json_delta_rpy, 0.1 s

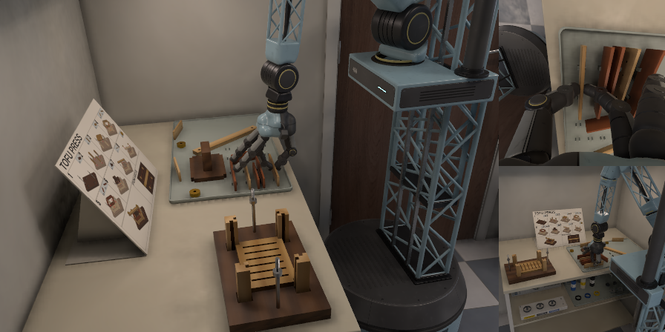R 496 128 45, 8 0 -100, 100 -4 8, 1, tips 0 -14 175, 30 116 164, 0 10 177, -30 119 162. Camera 752 1290 687, -13 -87 -48, -98 18 -4

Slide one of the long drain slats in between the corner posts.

{"arm": {"position": {"x": 0.1, "y": -0.8, "z": 0.7}, "grip": 0.00, "index": {"index_x": 0.0, "index_y": -2.2, "index_z": 1.6}, "ring": {"ring_x": 0.0, "ring_y": -3.0, "ring_z": 2.5}}}
